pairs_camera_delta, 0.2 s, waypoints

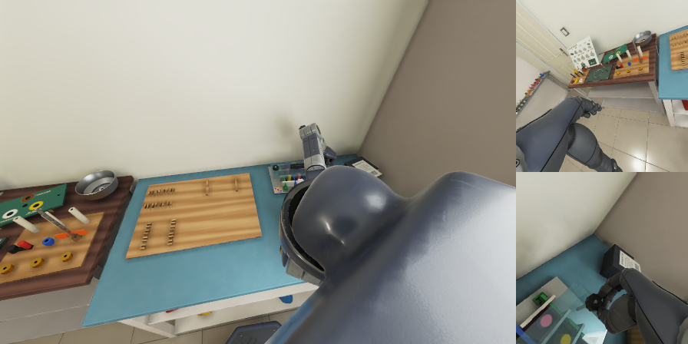R 308 -32 904, 0 73 68, 95 -21 22, 2, tips 10 39 121, 20 63 125, 6 49 120, -10 43 56, -22 41 51. L -497 363 83, 0 72 70, 79 43 -45, 96, tips 15 12 123, 21 -106 124, 4 -106 125, -13 -107 122, -28 -104 102. Base. Head -52 44. Camera 693, 0 -72 -69

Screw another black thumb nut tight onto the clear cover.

R: position x=+0 y=+1 z=+3 rotation rx=-0.1 ry=-0.1 rz=+0.1 grip=-2 thumb thumb_x=+10 thumb_y=+33 thumb_z=-17 index index_x=+0 index_y=-24 index_z=-9 middle middle_x=-1 middle_y=-10 middle_z=-5 ring ring_x=+0 ring_y=+0 ring_z=+0 little little_x=+1 little_y=+0 little_z=+1 | L: position x=-1 y=-2 z=+2 rotation rx=-0.1 ry=+0.0 rz=+0.0 | base forward=+0 left=+0 turn_left=+0.0
